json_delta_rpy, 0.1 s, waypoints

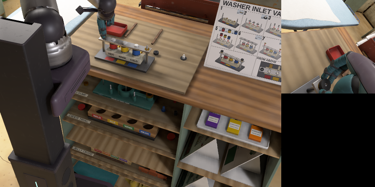R 505 4 1002, 0 -2 -100, 90 43 -1, 16, tips 15 27 124, 24 59 125, 6 59 125, -10 43 56, -22 42 51. Base. Camera -699 -502 1856, 71 19 -68, 29 -96 3

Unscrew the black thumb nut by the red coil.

{"arm": {"position": {"x": -1.7, "y": -1.5, "z": 0.2}, "rotation": {"roll": 0.7, "pitch": -0.1, "yaw": 38.5}, "grip": 0.01, "thumb": {"thumb_x": 1.3, "thumb_y": 18.3, "thumb_z": -5.3}, "index": {"index_x": -2.3, "index_y": -9.2, "index_z": -2.9}, "middle": {"middle_x": 0.3, "middle_y": -7.9, "middle_z": -4.2}, "ring": {"ring_x": -0.1, "ring_y": 0.2, "ring_z": -0.2}, "little": {"little_x": 0.7, "little_y": -1.0, "little_z": 1.5}}, "base": {"forward": -0.6, "left": 0.0, "turn_left": 0.0}}
